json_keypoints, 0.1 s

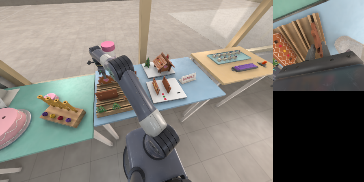R 638 263 113, 0 0 -100, 100 0 0, 24. Base. Head -14 53. Camera 14 137 668, 58 -15 -80, -24 -97 0
{"arm": {"points": [639.0, 262.9, 233.4, 616.4, 262.9, 113.5, 660.5, 262.7, 113.3]}, "base": [0.0, 0.0, 0.000], "head": [-0.243, 0.924]}

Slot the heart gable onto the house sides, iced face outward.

{"arm": {"points": [638.7, 263.4, 212.4, 617.9, 263.4, 92.5, 658.9, 263.3, 92.4]}, "base": [0.0, 0.1, 0.000]}
